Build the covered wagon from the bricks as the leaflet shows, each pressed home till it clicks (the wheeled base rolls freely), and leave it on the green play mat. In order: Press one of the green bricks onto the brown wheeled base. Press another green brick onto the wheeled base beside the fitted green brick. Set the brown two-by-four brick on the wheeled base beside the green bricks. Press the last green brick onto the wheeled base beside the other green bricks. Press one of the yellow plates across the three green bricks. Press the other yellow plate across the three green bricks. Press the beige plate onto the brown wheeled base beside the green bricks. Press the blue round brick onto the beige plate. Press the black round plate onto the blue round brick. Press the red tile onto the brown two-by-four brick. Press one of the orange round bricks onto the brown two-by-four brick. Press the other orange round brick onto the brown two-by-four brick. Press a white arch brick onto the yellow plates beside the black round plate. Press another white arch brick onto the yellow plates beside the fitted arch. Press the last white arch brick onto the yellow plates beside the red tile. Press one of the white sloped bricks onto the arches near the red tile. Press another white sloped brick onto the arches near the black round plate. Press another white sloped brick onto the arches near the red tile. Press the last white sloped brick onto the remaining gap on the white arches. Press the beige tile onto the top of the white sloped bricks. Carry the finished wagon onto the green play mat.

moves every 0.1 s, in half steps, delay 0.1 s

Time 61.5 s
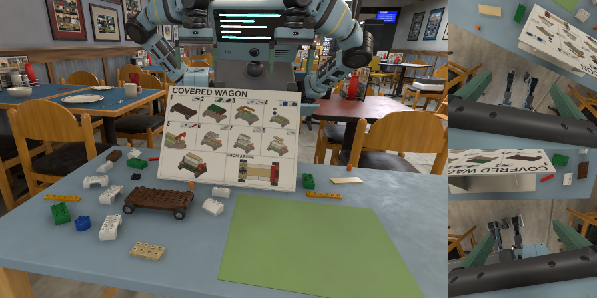C523 R476522488500600499400500496110e418489534 L553523466500600501400500496110e616504493

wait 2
R496500501
R492498502500502500500
R486498501498504500500
R482498501498506500500e491502518
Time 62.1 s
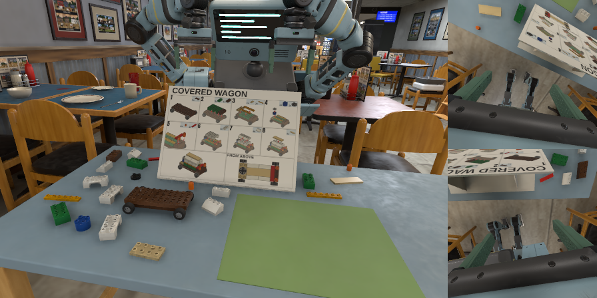C523 R475522488500600499400500497110e417489534 L553523466500600501400500496110e616504493

R476498503498508498500e490502524
R472496503496510499500e487506527
R466496505496512499500e483508528
R463496507496512499500e481510530
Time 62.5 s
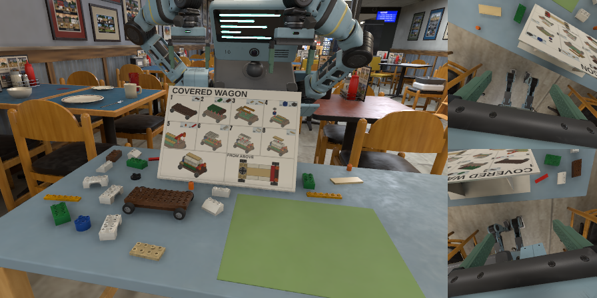C523 R470522489500600496400501503110e415490539 L553523466500600501400500496110e616504493

R459498508496512499500e480512534
R455500509495514497500e479516537
R453500511497516496500e477520537
R450502514497516496500e475524540
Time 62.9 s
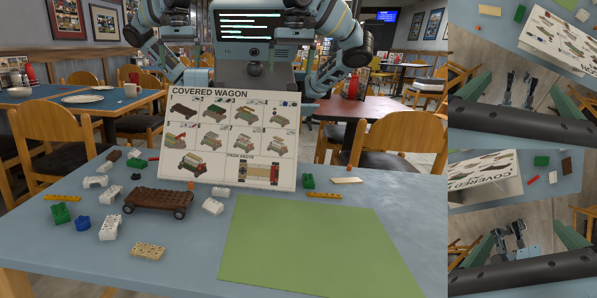C523 R461521491502600493401503513110e410493546 L553523466500600501400500496110e616504493

R448506516497516494500e474528542
R446508517497516494500e472532542
R447510519497514493500e473534538
R449514518498514492500e473540538
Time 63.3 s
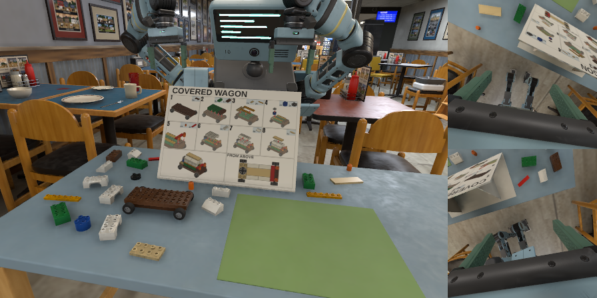C523 R449523494505599490403508525110e405499554 L553523467500600501400500496110e616504493

R451520518498514490500e472544536
R454524517498512490500e472548532
R457526519500510490500e473550528
R461530518502508489500e474552521
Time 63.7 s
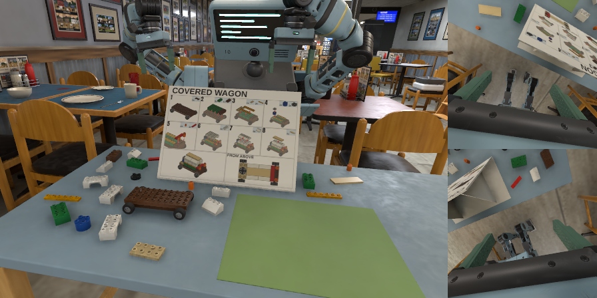C523 R439527498512598488407516534110e398509562 L553523466500600501400500496110e616504493

R466534515502508489500e475554517
R472536512502506489500e476556513
R477538509502502489500e477558507
R483540505502500489500e478558500
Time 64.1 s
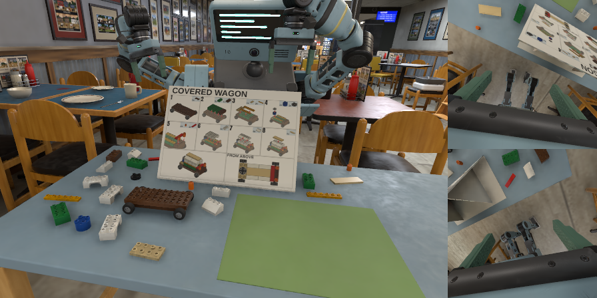C523 R432534501520597488411523539110e393521566 L553523466500600501400500496110e616504493

R490540502502498489500e478560494
R496538499502496491500e483554485
R502538498503494493500e486550478
R507536495503492495500e485550474
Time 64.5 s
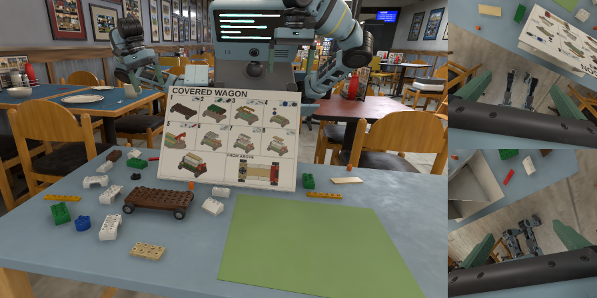C523 R430543501528595490412530537110e388533565 L553523466500600501400500496110e616504493

R511534494503490495500e488544470
R515532491504488497500e491536465
R516528489502488500500e492536461
R520524488502486502500e495526456
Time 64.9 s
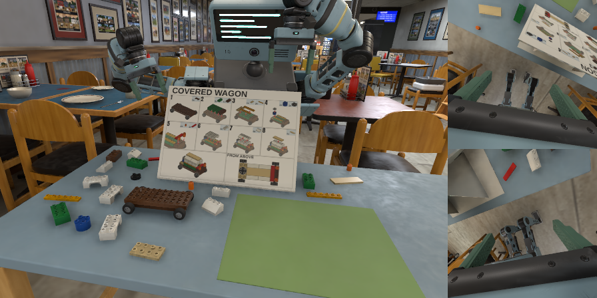C523 R432550500531595494410532531110e386543559 L553523467500600501400500496110e616504493

R522520490503486504500e496520458
R522518490501488504500e498514460
R522516490499486506500e498510460
R522514490500486508500e502506459
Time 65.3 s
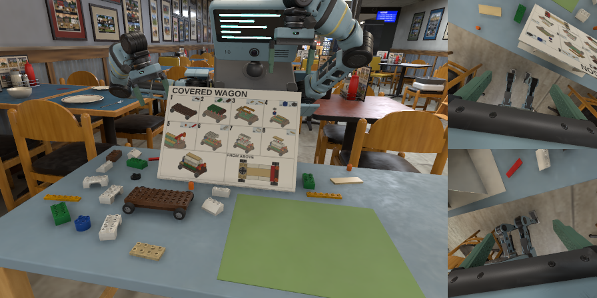C523 R437555497529596498407529523110e385548550 L553523466500600501400500496110e616504493

R520510490500488510500
R519508492500488510500
R519506492500488510500e505494464
R517504493500490510500e504486471 Le500496500
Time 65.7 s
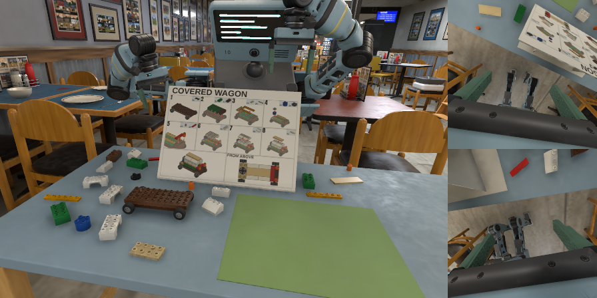C523 R441557495522598501403522513110e386548541 L553523466500600501400500496110e616504493

R513504493498492513500e507486474
R511502496498492513500e508486476
R511502496498492513500e508484478
R509500496498492511500e509482482
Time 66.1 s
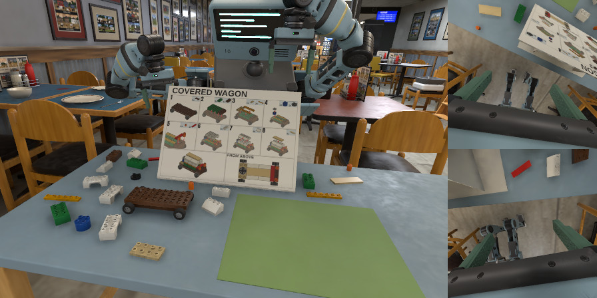C523 R444558494512599501401512506110e387544533 L553523466500600501400500496110e616504493

R507500497500494510500e505484485
R506498497500496510500e505484485
R506498499498496509500
R504500499498496509500
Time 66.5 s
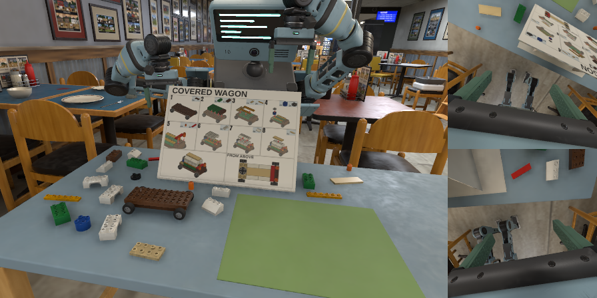C523 R446557493505600501400505503110e388542531 L553523466500600501400500496110e616504493

R502500498499498506500
R502500498499498504500e504490497
R500498500499498504500e500490502
R500498500
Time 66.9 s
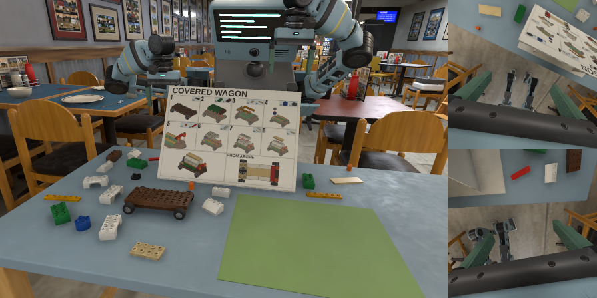C523 R446558493501600500400501501110e389540529 L553523466500600501400500496110e616504493

hold
hold
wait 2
L500502500
R500502500e499494504 Le502496500
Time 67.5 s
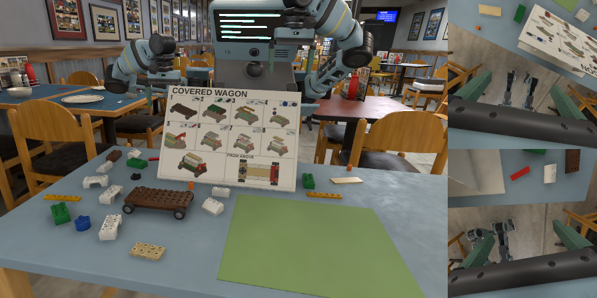C523 R446557493500600500400500500110e389539529 L553523467500600501400500496110e616504493

Re497490507 Le504492501
Re498488509 Le506490501
Re498488509 Le506490499
R500502500e498484511 L500502498e506486501
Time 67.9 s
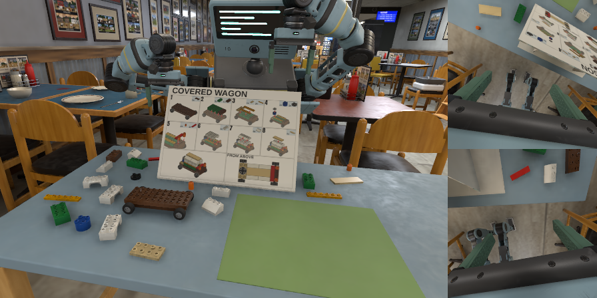C523 R446557493500600500400500500110e389537530 L553523467500600501400500496110e616503493

Re496482511 Le508486500
Re496480513 Le508484500
Re496476513 Le509482502
Re496474513 Le509480502
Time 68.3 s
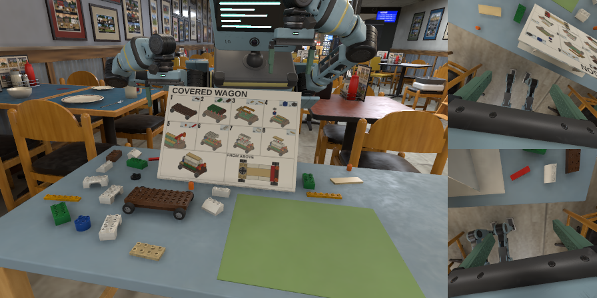C523 R446558493500600500400500501110e388533532 L553523466500600501400500496110e618499493

Re496472513 Le509478502
R500502502e497472515 Le508478500
Re497470515 Le508478500
Re496470513 Le509476502
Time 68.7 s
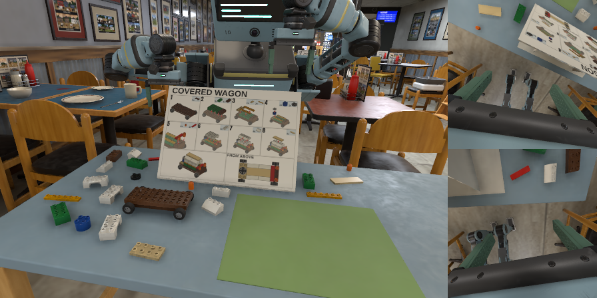C523 R446558493500600500400500501110e387526536 L553523466500600501400500496110e620494493

Re498470511 Le508478500
Re498468511 Le508478500
Re498466511 Le506476501
R500500502e498468511 Le506476501
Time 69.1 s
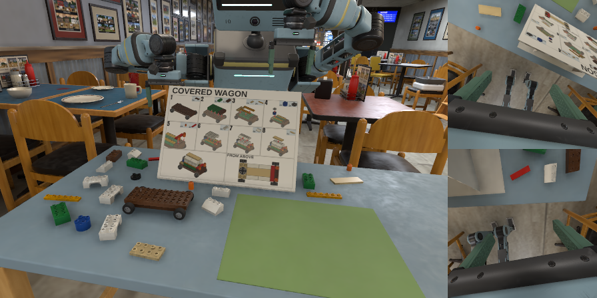C523 R446558493500600500400500501110e387521538 L553524466500600501400500496110e622490494

Re498468511 Le506476501
Re500468508 Le506476501
Re499468506 Le506478501
Re499466506 Le504478501
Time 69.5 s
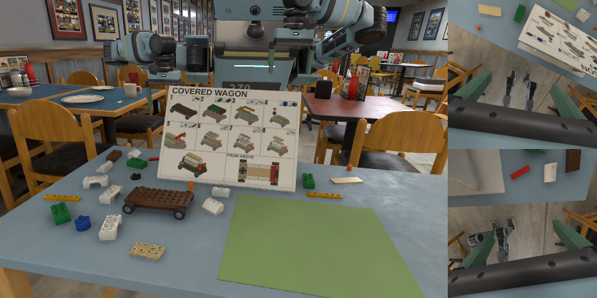C523 R446558493500600500400500501110e387512540 L553524467500600501400500496110e623484494

Re499470506 Le504480501
R500498502e499474504 L500500500e502480500
Re501470504 Le502478500
Re501464504 Le502476502
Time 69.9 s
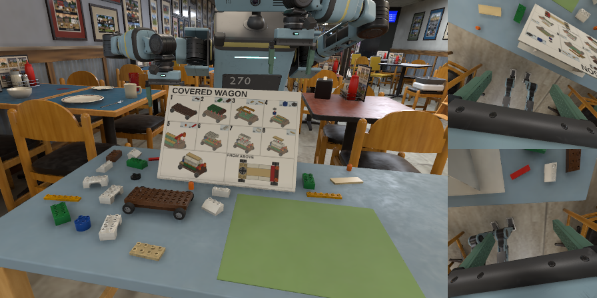C523 R446558493500600500400500501110e387508541 L553523466500600501400500496110e624480494

Re500466502 L500500500e502476502
Re500466502 Le502476502
Re502464500 Le500474502
Re502466500 L500498500e500478502
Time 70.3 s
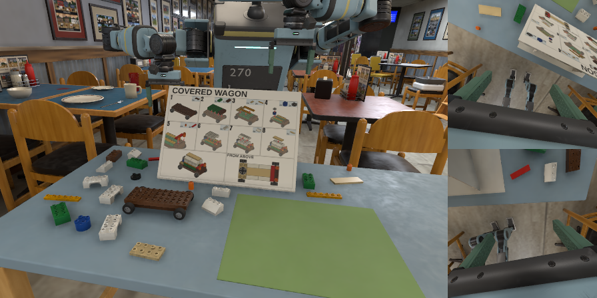C523 R446558493500600500400500501110e387500541 L553523467500600501400500496110e624475494

Re502474500 Le500484502
hold
R500498502e500484500 Le500488502
R500496502e500484500 L500498500
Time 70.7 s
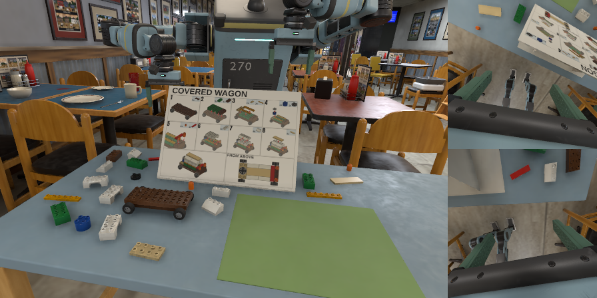C523 R446558493500600500400500501110e387494541 L553524467500600501400500496110e624471495

Re500484500
L500502500
hold
hold
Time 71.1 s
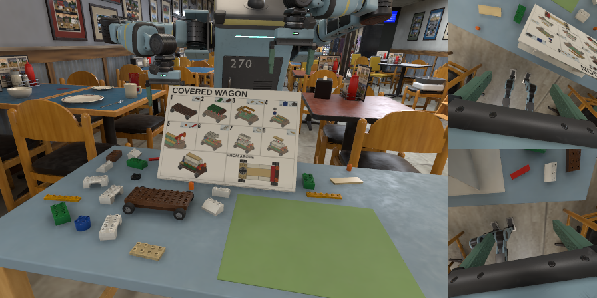C523 R446558493500600500400500501110e387492541 L553523466500600501400500496110e624470495

hold
B501500499
B507497495
B516493489
B527489482
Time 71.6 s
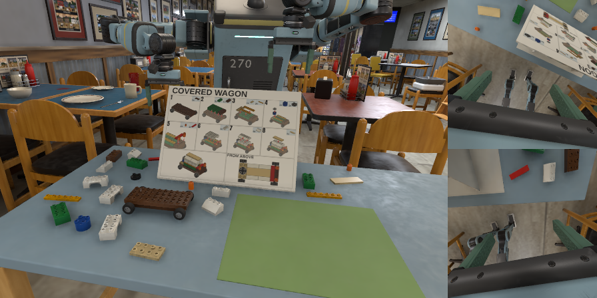C523 R444557492500600500400500502110e386492540 L550523464500600500400500497110e622470490

B537485476
B545481470
B551477465
B556475461
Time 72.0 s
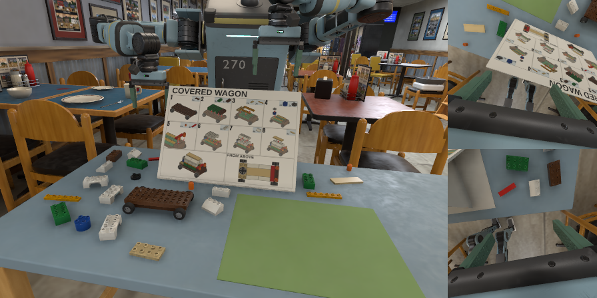C523 R430557480500600500401500511110e375492534 L533523443500600501400500506110e607470464

B559473459
B561472458
B561473459
B559474459
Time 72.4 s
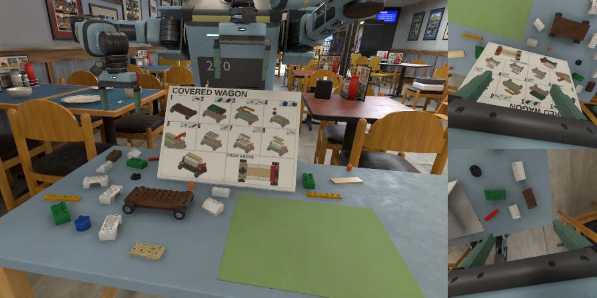C523 R409557469500600500402500522110e364492529 L508523421500600501401500516110e587470438

B555476462
B550478465
B543481470
B535485476
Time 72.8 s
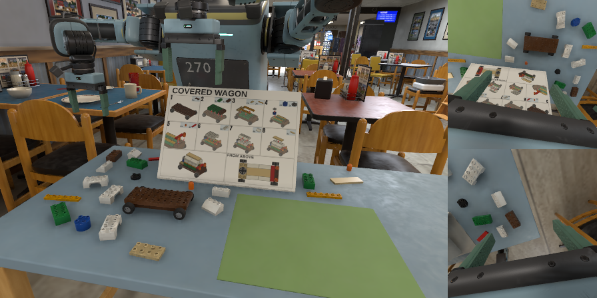C523 R388558459500600500405500532110e349492524 L480523401501600501404500527110e560470408

B526489483
B516494489
hold
hold
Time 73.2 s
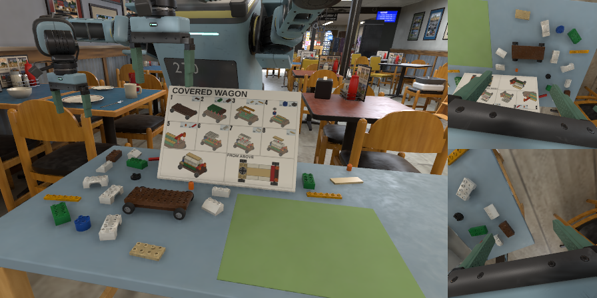C523 R378558456500600500407500537110e341492522 L468523393501600501405500532110e546470394

R507498503500500500471 L505498505500496500471 B500500500
R524504499 L515500503500480500500
R547514493 L529506502500460500500
R580526491 L552510506500434500500
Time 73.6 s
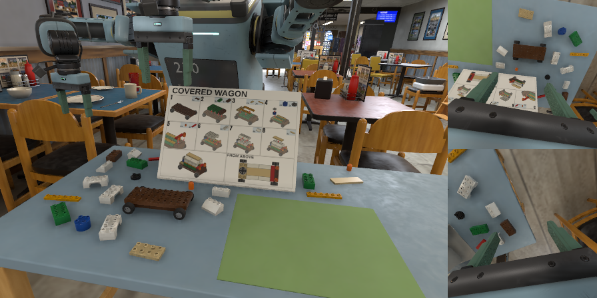C523 R382558456500600500407500537083e341492521 L470523394501600501402500522081e547470394

R604538490 L567512511500414502500e569492511
R610552491 L572516512500406502500e570492515
R604562490e527516366 L569522511500404500500e571496517
R598570491e539530368 L567526511500402500500e569500519
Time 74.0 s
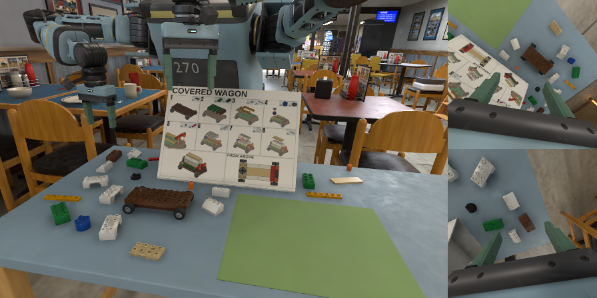C523 R406570453500600500407499537081e343493492 L486527396500600500412500453081e563469397

R594572490 L567526511500402502500
R582570492 L570528513502404502500
R566564493 L570530513502404500500
R548552497 L567530511500404500500e563510529
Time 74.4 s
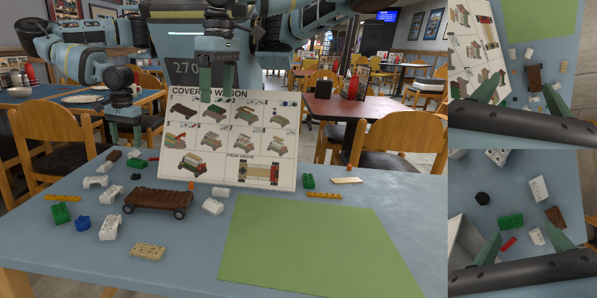C523 R424584451500600500407499537081e354503469 L501533399499600500465500406081e578471401

R532538498 L565532512500402500500e559508531
R514520499 L563532510500402500500
L565536512502402500500
R500500498 L565536512502404500500
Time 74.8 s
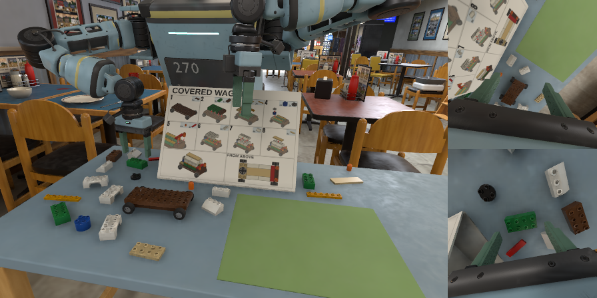C523 R428590451500600500407500537081e358508465 L515540401499600500536500407081e592475408

L563536510500404500500e559530539
L563538510500404500500e553528543
L563538510500404500500e554532547
L563538510500404500500e553536551
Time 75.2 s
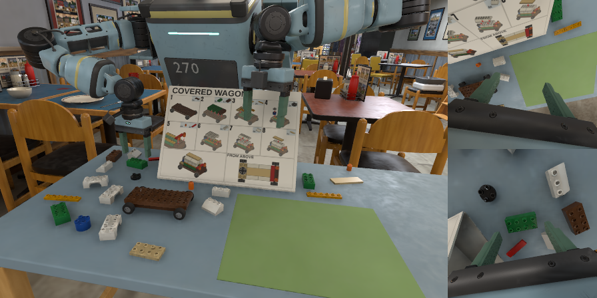C523 R428590450500600500407500537081e358508465 L527547403499600499584500445081e601480415

L561540510502404500500e551538551
L561542510502404500500e546540556
L561544510500404500500e544538561
L559544509500404500500
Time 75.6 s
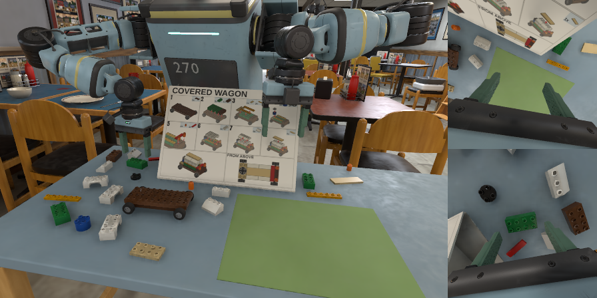C523 R428590450500600500407500537081e357508465 L540556405500600500599500513081e612488427

L557544509500404500500
L557546509500404500500
L555546510500406500500
L549544509500414500500
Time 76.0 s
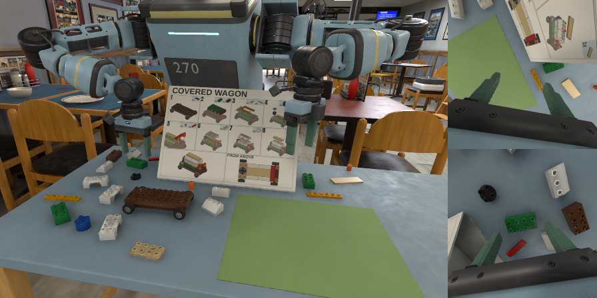C523 R428590450500600500407500537081e357508465 L553566407500600500566500575081e620496440

L542540506500424500500
L531530504500442500500
L521520502500460500500
L511512502500480500500
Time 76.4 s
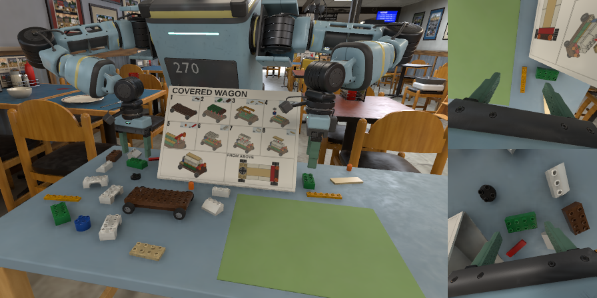C523 R428590450500600500407500537081e357508465 L561574408500600500521500598081e623498449

hold
hold
hold
R499514494500504500500
R498528490500506500500
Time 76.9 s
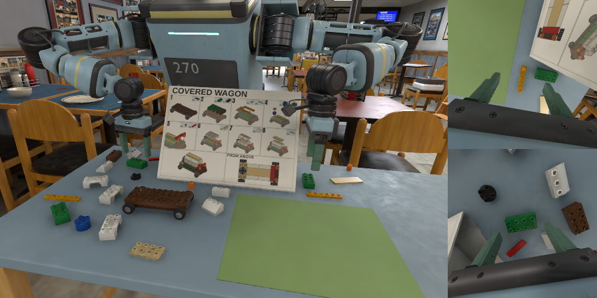C523 R428590450500600500407500537081e357508465 L562575409500600500516500599081e623499450

R498538492
R500538498
R500528500
R500514500
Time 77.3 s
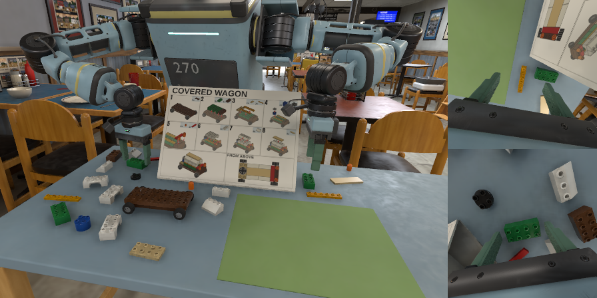C523 R428597449500600500408500539081e359512465 L562575409500600500516500599081e623499450

R500506500e501496496
hold
hold
R500500500500500500470
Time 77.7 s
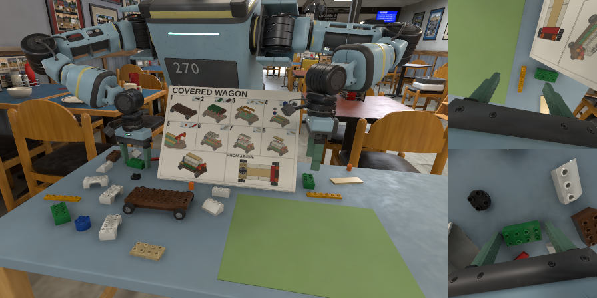C523 R428599449500600500408500539081e359513465 L562575409500600500516500599081e623499450

hold
hold
hold
hold
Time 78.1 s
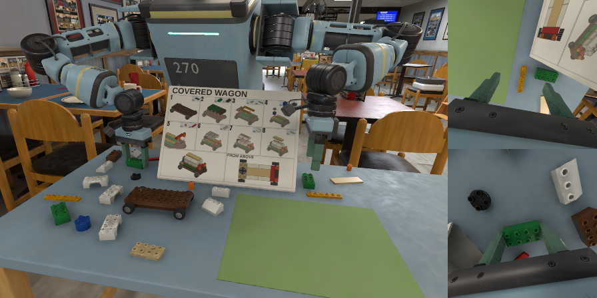C523 R428599449500600500408500539063e359513465 L562575409500600500516500599081e623499450

hold
R500484500
R497472496500504500500
R481472475500516500500
R467480447500532500500
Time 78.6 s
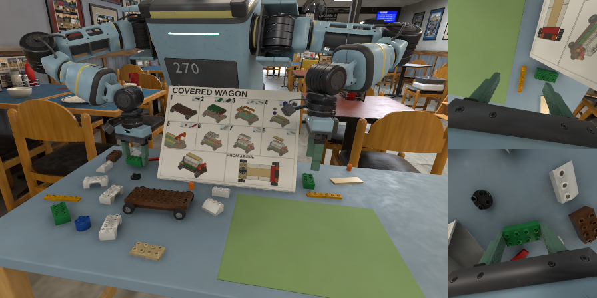C523 R427596449500600500408500540063e358511465 L562575409500600500516500599081e623499450

R485480411500546500500
R519476386500556502500
R549476376498560502500e563498427
R566478381498560500500e575502424
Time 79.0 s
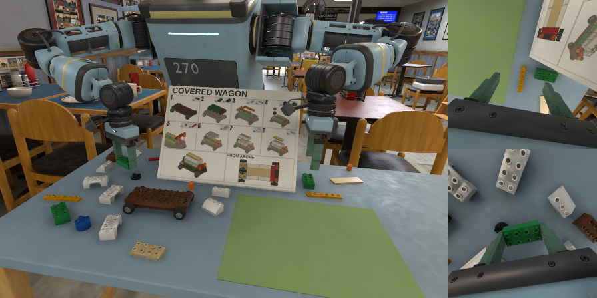C523 R426590428500600500430500571063e364508457 L561575409500600500516500599081e623499450

R579480391498560500500e585508426
R586484398498562500500e594512431
R597488404498562500500
R603492413498560500500
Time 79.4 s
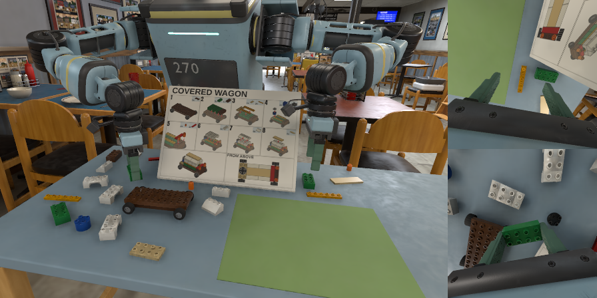C523 R441587408500600500463500593063e378510446 L562575409500600500516500599081e623499450

R598498430498554500500
R590502448498546500500
R571506468498534500500
R551506482498524500500
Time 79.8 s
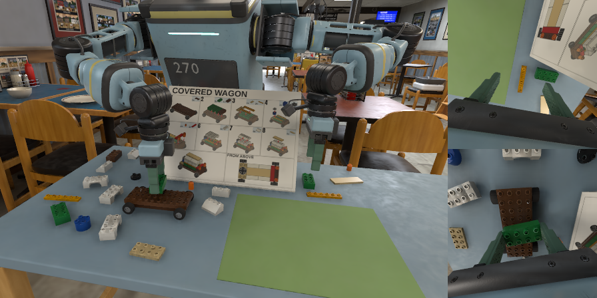C523 R462586392500600501503499600063e401513436 L562575409500600500516500599081e623499450

R527506491498514500500
hold
hold
hold
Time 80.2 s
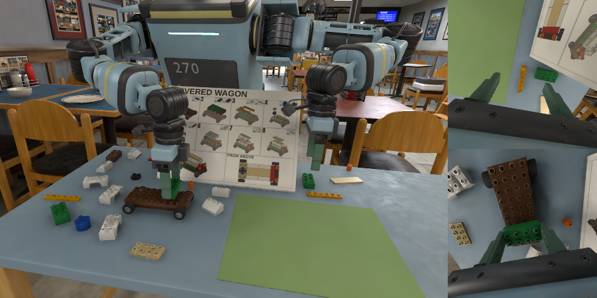C523 R469587390500600500515500599063e409514434 L562575409500600500516500599081e623499450

hold
R498506502500500498500
R496514503500502498500
R498516500
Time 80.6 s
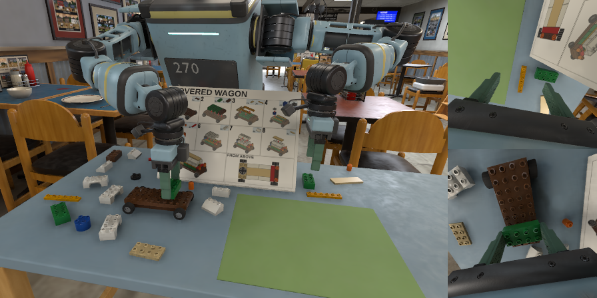C523 R469587390500600500515500599063e408515434 L562575409500600500516500599081e623499450

R500510500
R500506498
R499504496
hold
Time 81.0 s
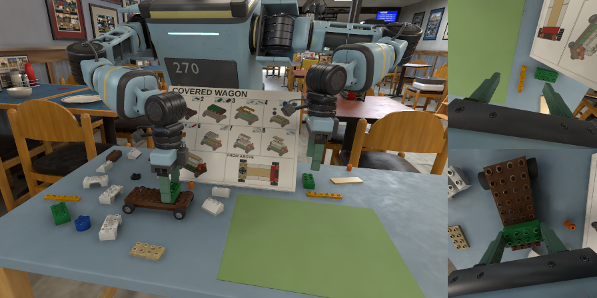C523 R468589390500600500515500599063e409516435 L562575409500600500516500599081e623499450

R500502498
hold
R500504500
R500508500
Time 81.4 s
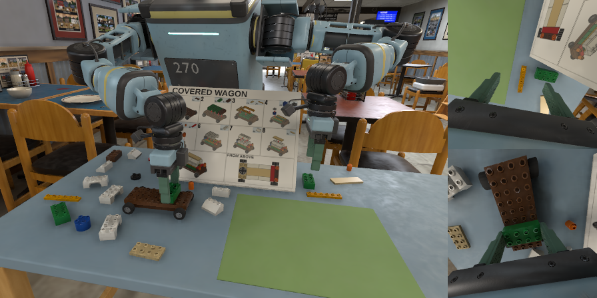C523 R468590389500600500515500599063e409516435 L562575409500600500516500599081e623499450

R500516500
R500524500
R498532500
R496534501
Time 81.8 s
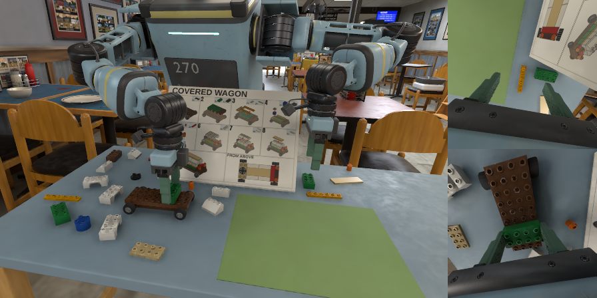C523 R469590389501600499515500599063e409517435 L562575409500600500516500599081e623499450

R494528501
hold
hold
hold
